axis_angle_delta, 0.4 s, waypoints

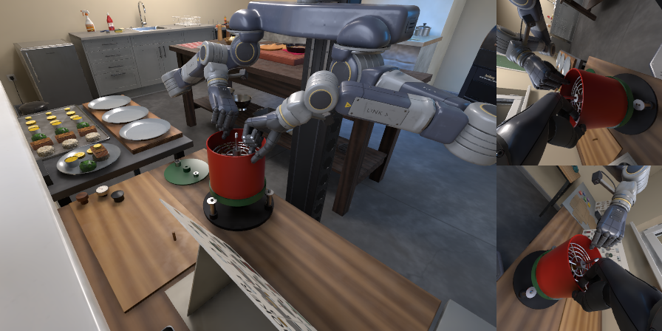R 326 -43 223, 26 -5 -96, 18 98 0, 0, tips 16 42 124, 17 52 125, 7 45 62, -10 42 56, -22 42 51. L 353 119 226, 50 -8 -86, 18 98 1, 0, tips 16 -43 122, 17 -54 123, 7 -45 63, -10 -43 56, -22 -42 51. Base. Camera 741 526 582, -56 -61 -56, -74 67 0

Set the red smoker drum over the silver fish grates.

right position: 0.0 0.0 -0.8; rotation: 0.54 0.68 -0.50 0.5; thumb: 0.4 3.1 -1.7; index: 0.7 -3.2 -1.9; middle: 0.0 0.0 0.0; ring: 0.0 0.0 0.0; little: 0.0 0.0 0.0
left position: 0.0 0.0 -0.8; rotation: -0.59 0.45 0.67 0.7; thumb: 0.4 -2.5 -1.4; index: 0.5 2.6 -1.5; middle: 0.0 0.0 0.0; ring: 0.0 0.0 0.0; little: 0.1 0.0 0.0
base: -0.1 -0.1 0.0
